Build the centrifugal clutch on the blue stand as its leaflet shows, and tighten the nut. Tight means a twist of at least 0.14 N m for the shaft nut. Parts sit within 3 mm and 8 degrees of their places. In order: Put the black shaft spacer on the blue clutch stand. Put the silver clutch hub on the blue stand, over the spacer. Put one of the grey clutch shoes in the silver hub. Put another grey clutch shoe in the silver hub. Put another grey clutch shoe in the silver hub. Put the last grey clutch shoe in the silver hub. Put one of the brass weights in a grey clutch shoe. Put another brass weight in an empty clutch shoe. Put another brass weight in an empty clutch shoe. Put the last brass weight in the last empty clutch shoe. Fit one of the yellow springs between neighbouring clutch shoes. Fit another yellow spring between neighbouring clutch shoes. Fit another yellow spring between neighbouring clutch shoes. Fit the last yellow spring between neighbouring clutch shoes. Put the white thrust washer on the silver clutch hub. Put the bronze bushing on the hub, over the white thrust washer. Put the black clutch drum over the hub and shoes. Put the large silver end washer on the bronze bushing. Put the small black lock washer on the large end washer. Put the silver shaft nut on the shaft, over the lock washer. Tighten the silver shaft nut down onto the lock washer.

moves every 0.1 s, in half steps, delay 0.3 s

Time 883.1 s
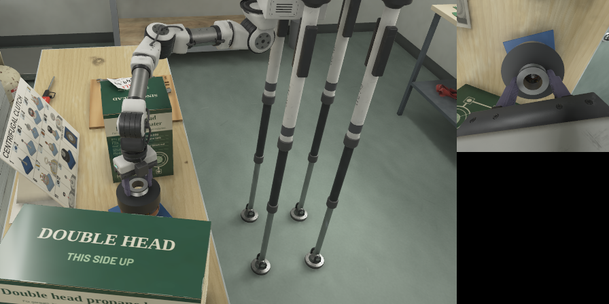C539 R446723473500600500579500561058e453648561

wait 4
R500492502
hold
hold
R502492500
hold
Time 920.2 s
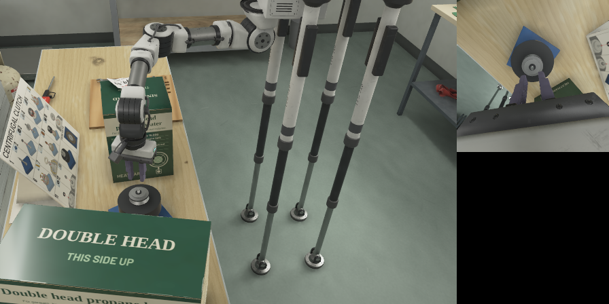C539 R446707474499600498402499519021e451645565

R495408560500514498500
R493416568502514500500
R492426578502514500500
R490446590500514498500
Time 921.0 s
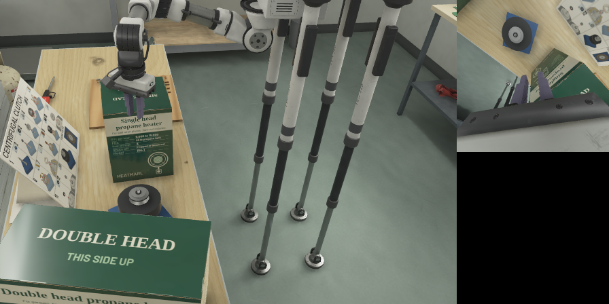C539 R443674504499600498408500539021e447626595

R488502610500514498500
R488502610500516498500
R490500610500514498500e524508605
R490500612502514500500e530510603
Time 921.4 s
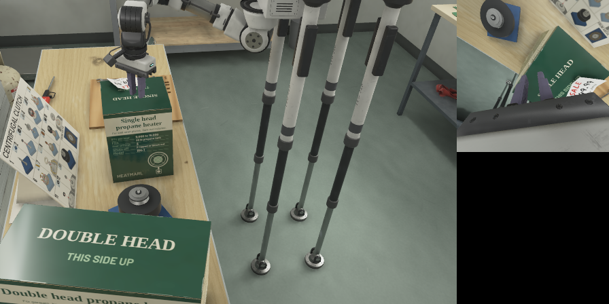C539 R441674528499600499413500549021e449625618

R488500612502514500500
R488502610500514500500
R490500610500514498500
R490500610502514498500
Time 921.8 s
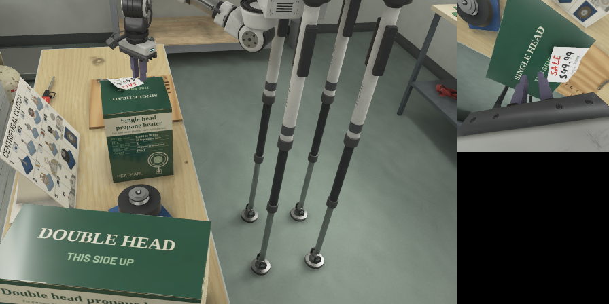C539 R439674552499600499419499558021e455626640

R490500610502514500500
R490504610500514500500
R490506610500516500500
R490518608502514500500
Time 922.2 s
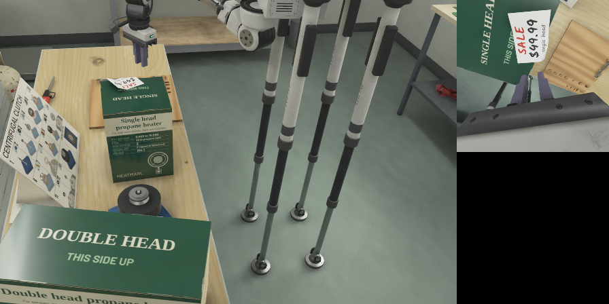C539 R437674575499600499425500566021e467629660

R490530606502514498500
R490544600502514498500
R492554596500514500500
R492558592500514500500e557546543
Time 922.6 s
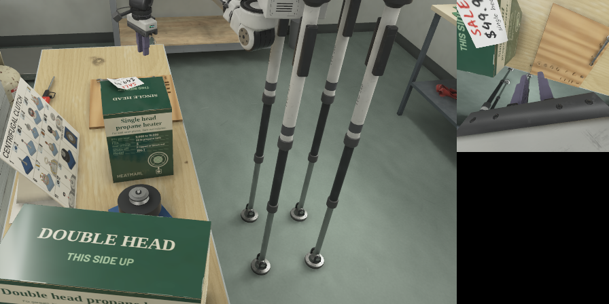C539 R434678598499600499433500574021e481634675

R492560592502514500500
R492562592502514500500
R492560592500516500500
R492560592500516500500
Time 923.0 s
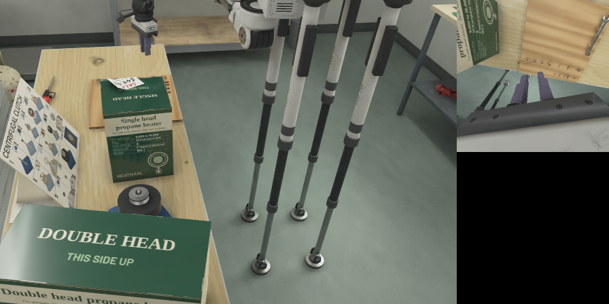C539 R433690619499600499441500581021e494643684

R492560592502514500500
R492560590502514500500
R492560590500514500500
R492562590500514500500
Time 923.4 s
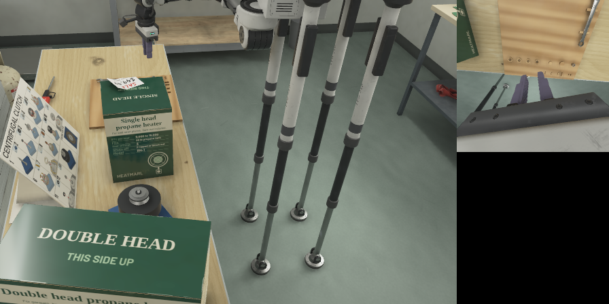C539 R431703638499600499450500587021e505650689

R492562592500514500500
R492560592502514500500e524536504
R494560590502514500500e518534502
R494564586500514500500
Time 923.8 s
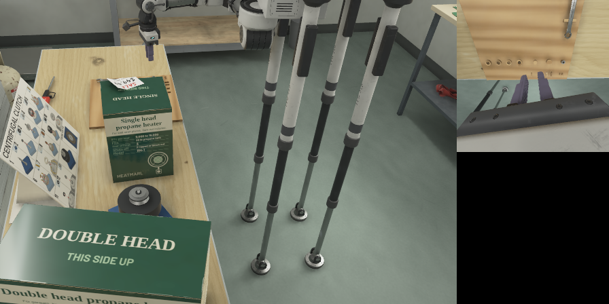C539 R429716658499600499460501592021e513657691

R492568580500514500500
R495574562502514500500
R497576542502512502500
R498568522502508502500
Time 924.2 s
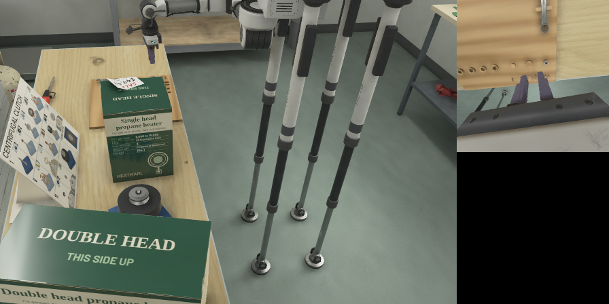C539 R427730677500600499470501595021e516664692

R500554510500506500500
R500536502500504500500
R500522500
R498510500
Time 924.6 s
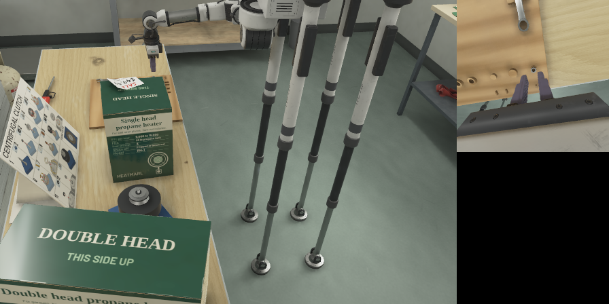C539 R427744683499600500476500597021e515671691

hold
hold
hold
hold
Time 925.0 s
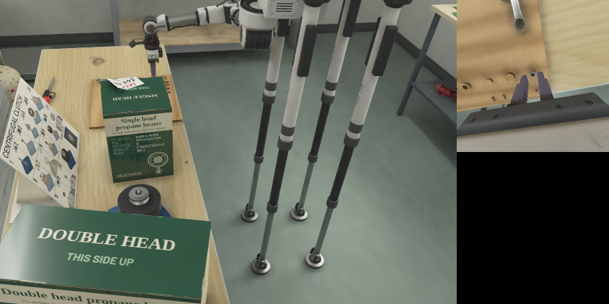C539 R427747683499600500477500597021e515672690

R500502500
R500506500
R500510500
R500512500
R500512500500498500500
R500512500
R500512500
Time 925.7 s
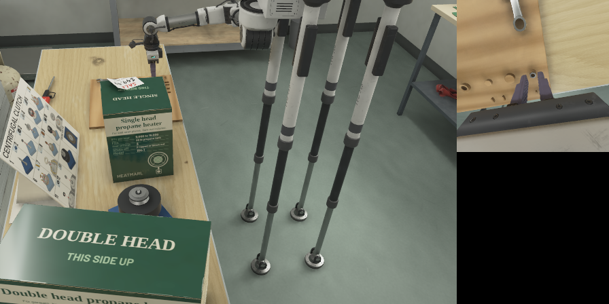C539 R427749683499600500477500597021e515673690

R500510500
R500508500
hold
hold
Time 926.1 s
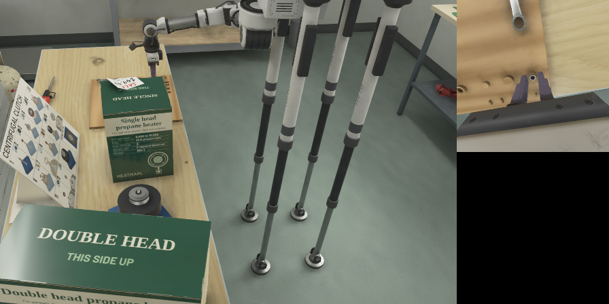C539 R427751683499600500476500597021e515674690

R500500500500500500479
hold
hold
hold
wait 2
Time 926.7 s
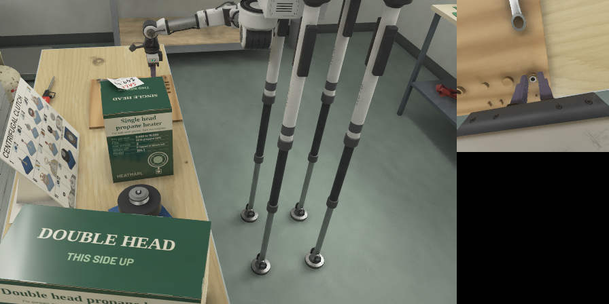C539 R427752683499600500476500597021e515674690

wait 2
R500490500
R500476500500498500500
R500454498500492500500
R500434494500486500500e506472506
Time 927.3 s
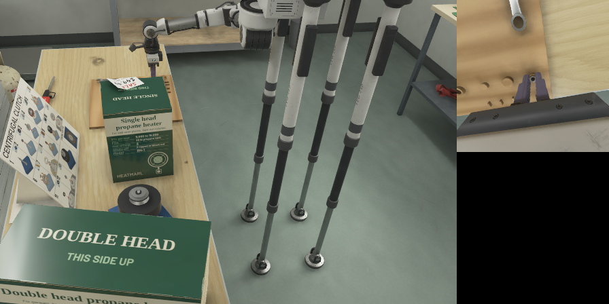C539 R427751683499600500476500597012e515674690

R500418486500476500500
R503414472500466500500
R505418450500462500500
R505428432500462498500
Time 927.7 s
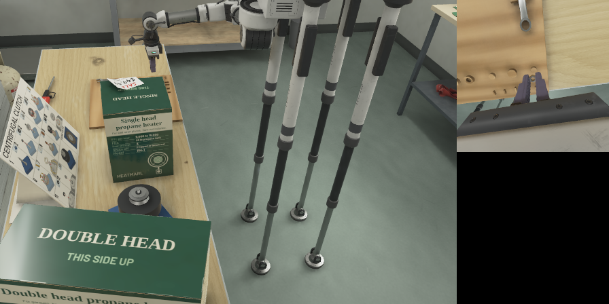C539 R427738682499600500466500594012e516668691

R506438422500462498500
R506444420498462498500
R508444418498462500500
R508444418498462500500e478480496
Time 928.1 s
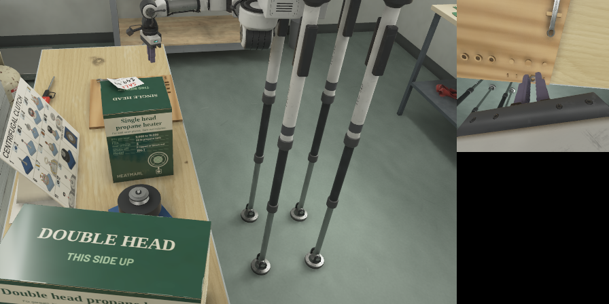C539 R428722668499600501441499580012e515659692

R506444416500462500500
R506446416500462500500
R508446418500462500500
R508444416498464498500
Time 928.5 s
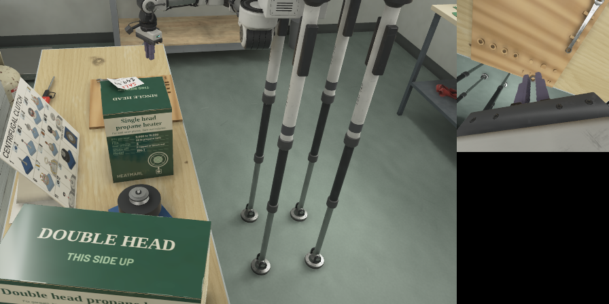C539 R430710650499600500420499560012e510653691

R506444416498464498500
R506446416500462500500
R508446418500462500500
R508444418500462500500
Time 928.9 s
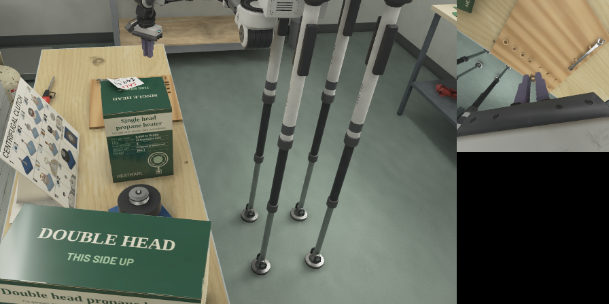C539 R431698632500600500407500536012e502647688

R508444416498462500500
R508446416498462500500
R508448416500462500500e449458459
R508450412500462500500e453442453
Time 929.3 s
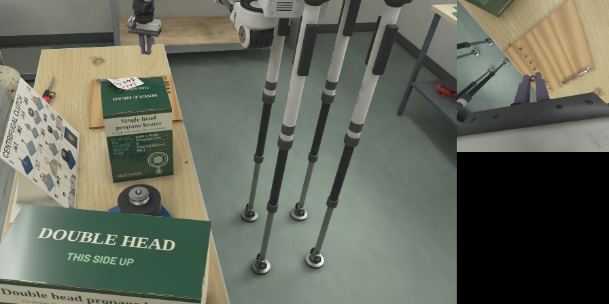C539 R433686615499600500400499508012e491640682

R508458408500462500500e449452449
R508470406500462500500
R508484404500462498500
R508492402500462498500
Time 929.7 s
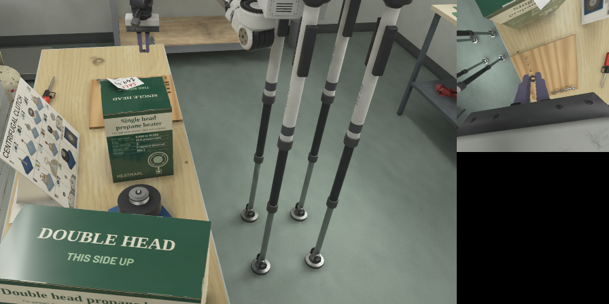C539 R435676596499600500402499479012e480630673

R508498400498462500500
R510500398498462500500
R510500400500462500500
R508500400500462500500
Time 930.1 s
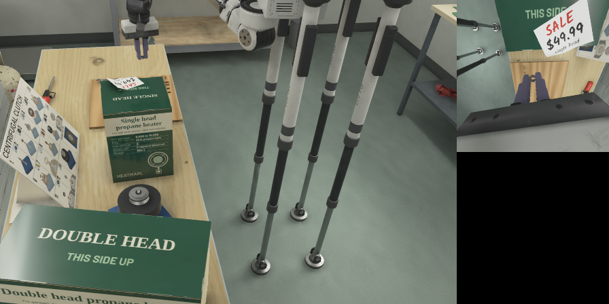C539 R437674575500600500412500453012e466628659

R510500400498462500500
R510500400498462502500
R510500400500462502500
R510502400500462500500
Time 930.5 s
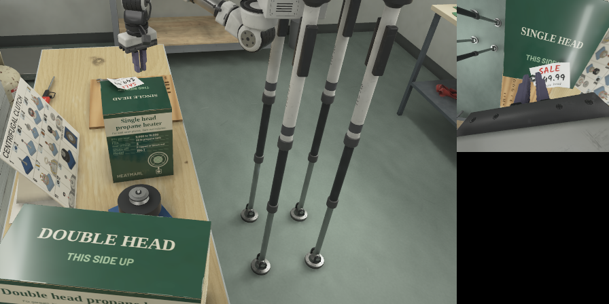C539 R439674553500600500429500429012e455628641

R510502400500462500500
R508500400498462500500
R510500400498462500500
R510502400498464500500
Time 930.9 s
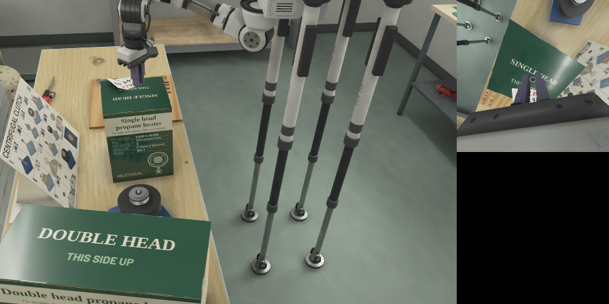C539 R441674532500600501452500412012e448628620

R510504400500464500500
R510506402500462500500
R510516404498462502500
R508532410498462502500
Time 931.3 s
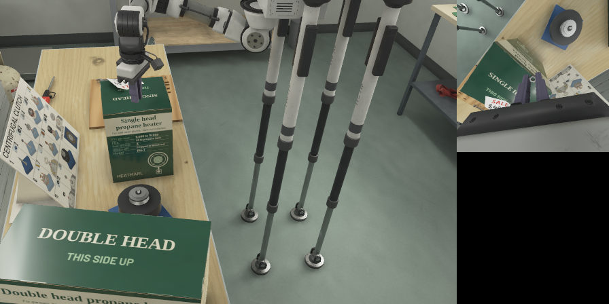C539 R442674510500600500478500402012e446630599

R506552420500462500500
R505570430500462500500
R505580438498462500500
R505584446498462500500
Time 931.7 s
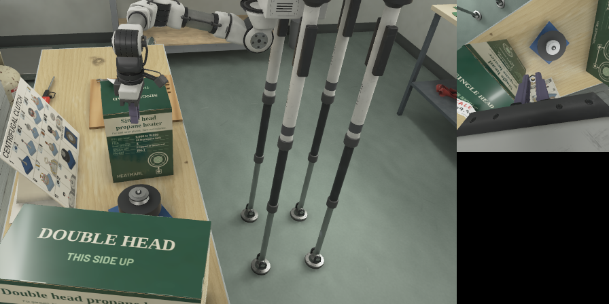C539 R444680491500600500507500400012e448634579

R505588450498462500500
R505588456498462502500
R503586468500466502500
R500580480500470500500
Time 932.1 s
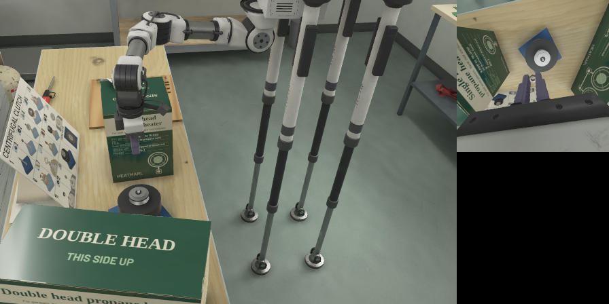C539 R445698478500600500535500406012e450644568

R500568488498474500500
R500556494498480500500
R500536498500488500500
R500522500
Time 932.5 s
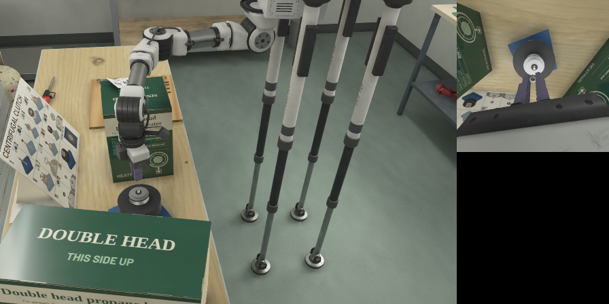C539 R446715473500600499556500417012e451653563

R500510500500498500500
hold
hold
hold
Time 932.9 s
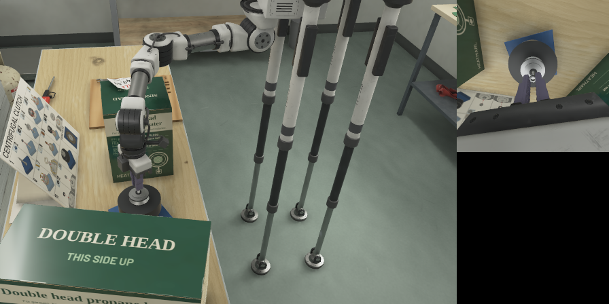C539 R446720473500600499560500420012e452656562

hold
R502502500
R504508502
R504512502
R500512500
R498510500
R500510500
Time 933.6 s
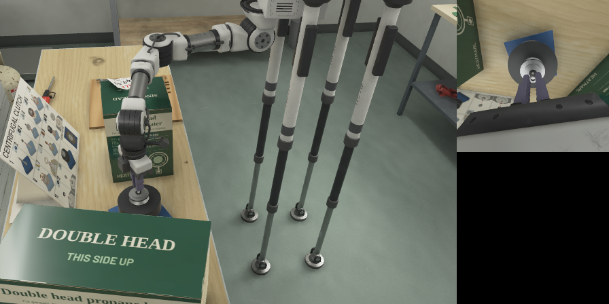C539 R446722473500600499561499420012e451657563

R500510500
hold
hold
R500504500500544500500
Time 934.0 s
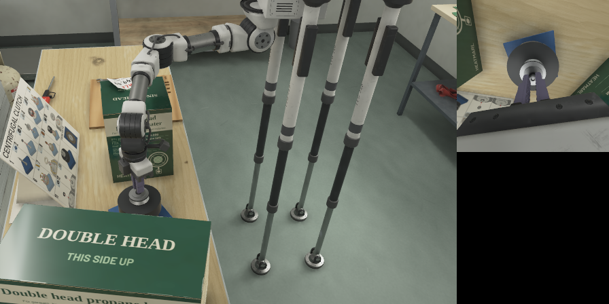C539 R446724473500600499561499420012e452658563

R500504500500590500500
R500504500500608500500
R500504500500610500500
R500504500500610500500
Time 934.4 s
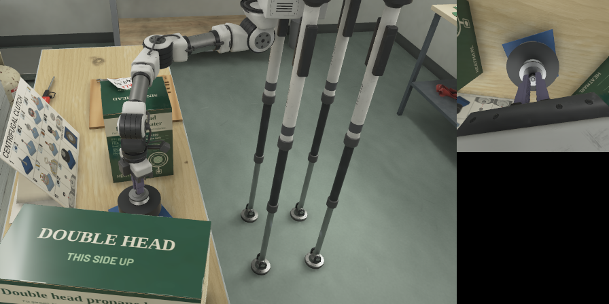C539 R446724473500600499542499409012e452658563

R500504502500610500500
R500504502500610500500
R500504502500610500500
R500504502502610500500e500504500
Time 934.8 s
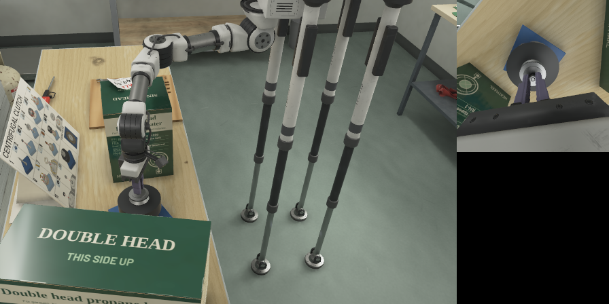C539 R446724473500600499464499407012e451657563

R500504502502610500500
R502504504500610500500
R502504504500610500500
R502504504502610498500
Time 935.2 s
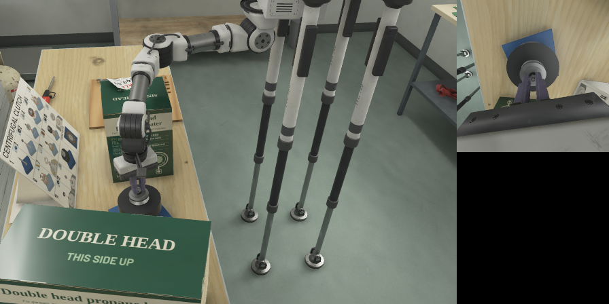C539 R446724472500600499408499462012e452658562

R502504504502608498500
R502504504502608498500
R504504504502610498500e498506500
R504504502502610500500
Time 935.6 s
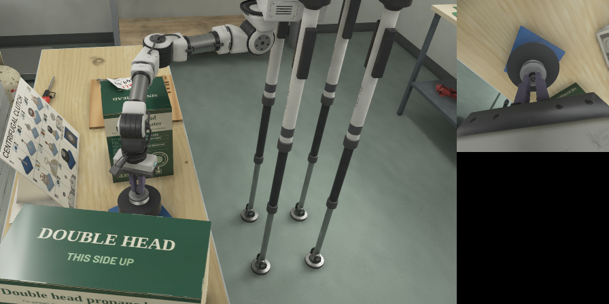C539 R446724472500600498409500540012e451657563

R504504502500610498500
R504504502500610498500
R504504502502610498500
R504504502502610498500
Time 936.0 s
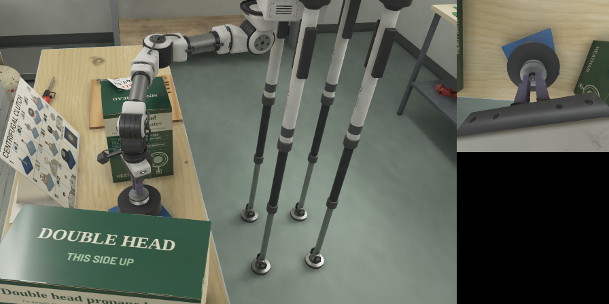C539 R446724473499600499466501594012e451657563

R504502502500610498500
R504502500500608498500
R504502500500602498500
R504502500500564500500
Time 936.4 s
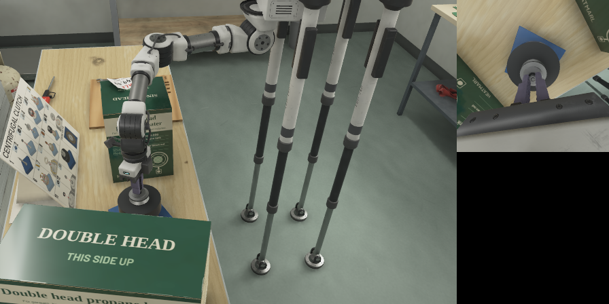C539 R446724473499600499544502590012e451656563

R504502500502524498500e500510498
hold
hold
R500500500500500500500
